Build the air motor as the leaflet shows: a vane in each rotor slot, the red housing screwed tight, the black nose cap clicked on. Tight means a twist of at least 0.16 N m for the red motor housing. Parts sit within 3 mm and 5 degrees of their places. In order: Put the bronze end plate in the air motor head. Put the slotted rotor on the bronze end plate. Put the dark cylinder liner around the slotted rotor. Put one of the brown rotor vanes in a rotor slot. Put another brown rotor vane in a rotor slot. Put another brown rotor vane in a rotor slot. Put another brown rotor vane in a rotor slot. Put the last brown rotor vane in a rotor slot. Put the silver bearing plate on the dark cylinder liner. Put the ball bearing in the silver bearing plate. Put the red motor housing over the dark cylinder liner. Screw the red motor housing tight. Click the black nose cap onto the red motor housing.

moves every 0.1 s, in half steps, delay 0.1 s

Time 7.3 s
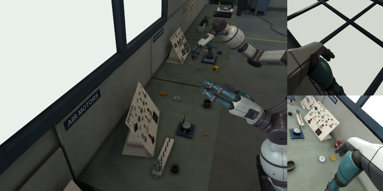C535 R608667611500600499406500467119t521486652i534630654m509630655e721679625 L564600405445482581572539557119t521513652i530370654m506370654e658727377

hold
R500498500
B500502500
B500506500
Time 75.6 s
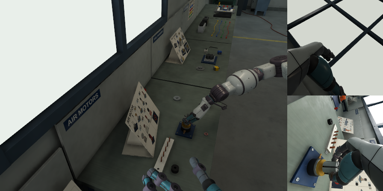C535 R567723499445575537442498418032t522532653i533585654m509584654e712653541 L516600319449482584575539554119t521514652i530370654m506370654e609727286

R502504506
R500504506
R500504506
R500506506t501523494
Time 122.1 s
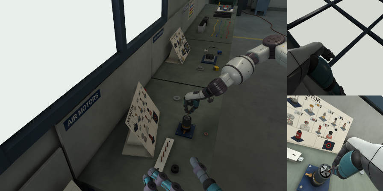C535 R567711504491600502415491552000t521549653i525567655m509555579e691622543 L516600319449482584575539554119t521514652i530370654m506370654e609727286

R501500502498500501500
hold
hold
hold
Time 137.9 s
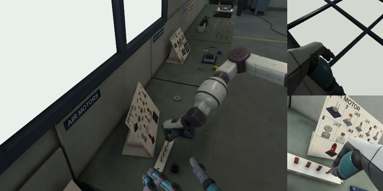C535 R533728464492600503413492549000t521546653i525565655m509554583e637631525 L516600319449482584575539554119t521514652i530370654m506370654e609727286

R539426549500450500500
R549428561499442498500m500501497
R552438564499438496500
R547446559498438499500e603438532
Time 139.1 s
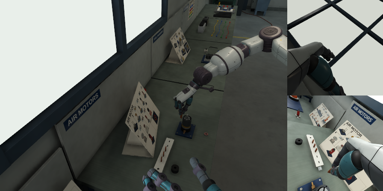C535 R554701493493600496410492457000t521546653i525565655m509555579e683611541 L516600319449482584575539554119t521514652i530370654m506370654e609727286

R539494553499462498500e545556512
R544512558499460498500e536546508
R531534541498472499500e516534504
R511546516e498522501
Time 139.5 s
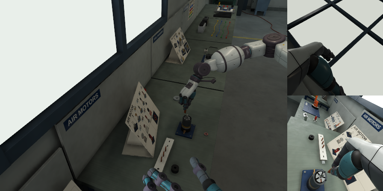C535 R562703503494600495423492437000t521546653i525565655m509555579e690621543 L516599319449482584575540553119t521514652i530370654m506370654e609727286

R501538502499496498500
hold
R500500500
hold
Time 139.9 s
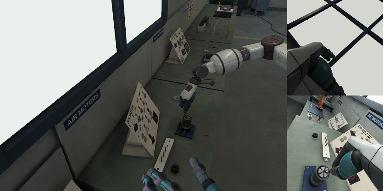C535 R562707503495600494424493435000t521546653i525565655m509555579e689622543 L516600319449482584575539554119t521513652i530370654m506370654e609727286

hold
hold
R499502498
R499506496498500499500
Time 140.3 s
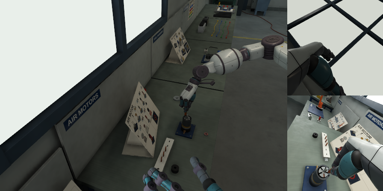C535 R562708503495600494424493435000t521546653i525565655m509555579e689622543 L516600319449482584575539554119t521514652i530370654m506370654e609727286

R501510496497500497500
R501510498
R500508500
R500506500
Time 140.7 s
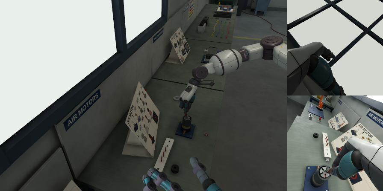C535 R562709503497600493424493435000t521546653i525565655m509555579e688623543 L516600319449482584575539554119t521514652i530370654m506370654e609727286

R500506500t502510497i501491497m500501500
R499506498
R500508500
R500506500
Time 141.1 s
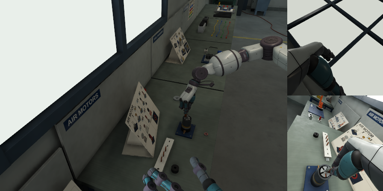C535 R562711503497600493424493435000t521546653i525564655m509556579e687624543 L516600319449482584575539554119t521514652i530370654m506370654e609727286

R500508500
R500510500
R500500500
hold
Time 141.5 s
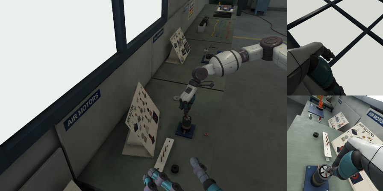C535 R562711503497600493424493435000t521546653i525564655m509556579e687624543 L516600319449482584575539554119t521514652i530370654m506370654e609727286

hold
hold
Ri501493498
hold
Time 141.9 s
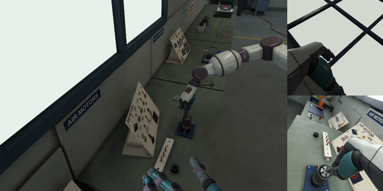C535 R562711503497600493424493435000t522545653i525564655m509556579e687624543 L516600319449482584575539554119t521514652i530370654m506370654e609727286

hold
R499496502
R499490502
R497484503
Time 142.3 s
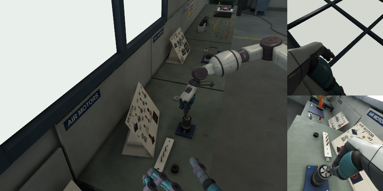C535 R562710503497600493424493435000t522546653i525565655m509556579e688624543 L516600319449482584575539554119t521514652i530370654m506370654e609727286

R496484501
R498488501
hold
hold
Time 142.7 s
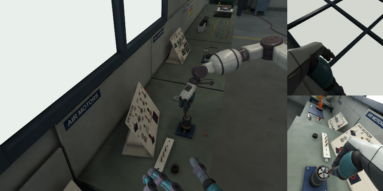C535 R561708503497600493424493435000t522546653i525565655m509556579e688623543 L516600319449482584575539554119t521514652i530370654m506370654e609727286

hold
R502502499498500501500
R503506497
R505510496499500502500t502511497
R503510497499500502500
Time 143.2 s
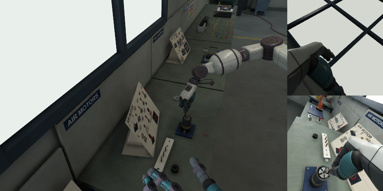C535 R562708503496600492424492436000t522546653i525565655m509556579e688624543 L516600319449482584575539554119t521514652i530370654m506370654e609727286

R500508500
R499506502
R500508500
R500508500
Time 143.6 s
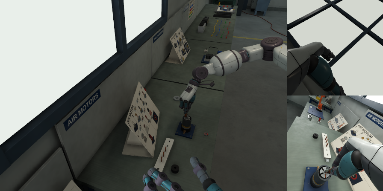C535 R562710503495600492424491436000t522546653i525565655m509556579e689625543 L516600319449482584575539554119t521514652i530370654m506370654e609727286

R500508500
R500506500
R500506500
R500508500
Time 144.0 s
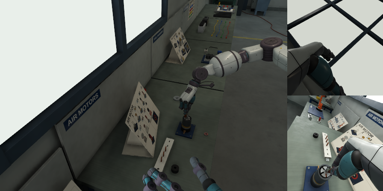C535 R562711503495600492424491436000t522546653i525565655m509556579e688626543 L516600319449482584575539554119t521514652i530370654m506370654e609727286

R500510500
R500512500
R500512500
R500512500
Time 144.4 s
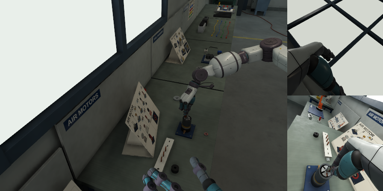C535 R562714503495600492424491436000t522546653i525565655m509556579e688627543 L516600319449482584575539554119t521514652i530370654m506370654e609727286

R500512500
R500512500e496498499
R500512500
R500510500
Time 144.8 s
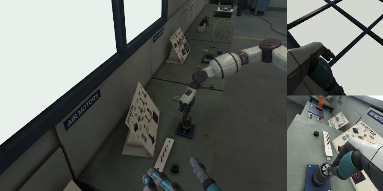C535 R562716503495600492424491436000t522546653i525565655m509556579e687627543 L516600319449482584575539554119t521514652i530370654m506370654e609727287

R502512499
R500506500
R500502500
hold
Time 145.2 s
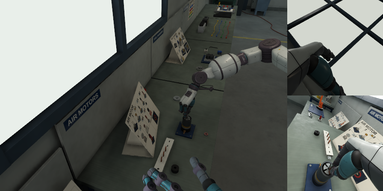C535 R562718503495600492424491436000t522546653i525565655m509556579e687627543 L516600319449482584575539554119t521514652i530370654m506370654e609727287

hold
Ri501493498
Rt501505499i500497499
Rt500499500i500501500
hold
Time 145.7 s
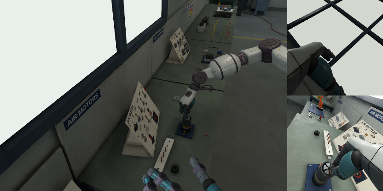C535 R562718502495600492424491436000t521546654i525565655m509556579e687627543 L516600319449482584575539554119t521514652i530370654m506370654e609727287

hold
Rt500500499i499502501
Rt500499500i499504501
Rt500495499i498512501m500499502
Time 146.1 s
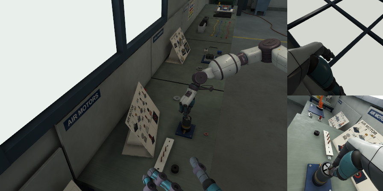C535 R562718502495600492424491436000t521544653i525566656m509556579e687627543 L516600319449482584575539554119t521514652i530370654m506370654e609727287

Rt500493500i498513500m500499507
Rt500496500i499507499m500498509
Rt500499500m500500509
Rt500502500i499504500m500500506
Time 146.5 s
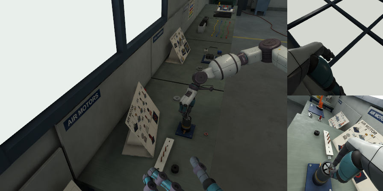C535 R563718503495600492424491436005t521538653i524573655m509554587e687627543 L516600319449482584575540554119t521514652i530370654m506370654e609727287

Rt500503500m500500503
Rm500500503
Ri499505501
hold
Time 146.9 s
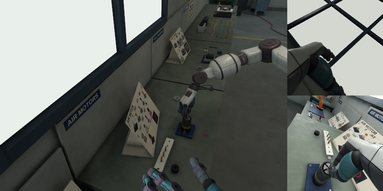C535 R562718503495600492424491436002t521541653i524574654m509554593e687627543 L516600319449482584575540554119t521514652i530370654m506370654e609727287

hold
R498488499t500497500i499509501
R498474499i498510502
R499466498i499508501
R502466499i500499500
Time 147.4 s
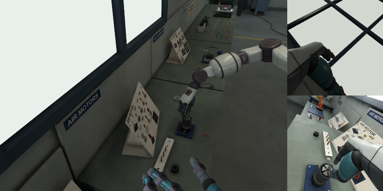C535 R562714502495600492424491436010t521538653i523583655m509554593e688626543 L516600319449482584575539554119t521514652i530370654m506370654e609727287

R499464498500504500500i500496499
R493464492500510500500e502476499
R479472471500522500500i500498500e487466498
R463482453500532500500i500499500
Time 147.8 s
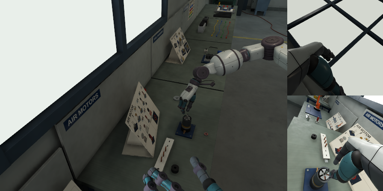C535 R560707500495600492419491442008t521538653i523579655m509554593e688621543 L516599320449482584575540554119t521514652i530370654m506370654e609727287

R460496443500536500500
R462502449500534500500
R467508451501534502500e460474491
R470512455501534502500e465500494
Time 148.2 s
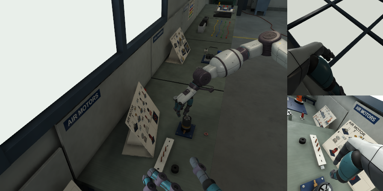C535 R553707489494600494407492464008t521538653i523579655m509554593e680615541 L516600319449482584575539554119t521514652i530370654m506370654e609727287

R470512455501534502500e465528496
R468514455502536499500e463550496
R465516452502540501500e458560494
R459520445502548501500
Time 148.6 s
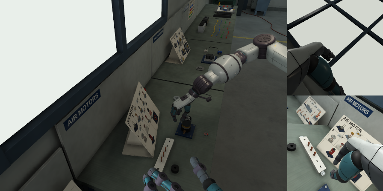C535 R546710480493600496401493489008t521538653i523579655m509554593e672622540 L516600319449482584575540554119t521514652i530370654m506370654e609727287

R452526437502554501500
R446528430502558501500
R445530427503558503500e381544452
R448532430502554501500e381538443
